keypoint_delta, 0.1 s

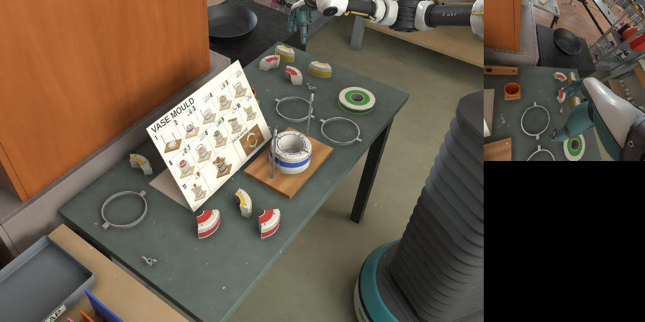R 187 833 1378, -3 99 -16, -27 14 95, 88, tips 15 -5 125, 23 98 125, 6 98 125, -10 40 66, -21 39 60. Base. Camera 1148, 0 72 69, 100 0 0

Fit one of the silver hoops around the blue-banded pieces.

R500500501t500500500i500500500m500500500r500500500l500500500 B483475507
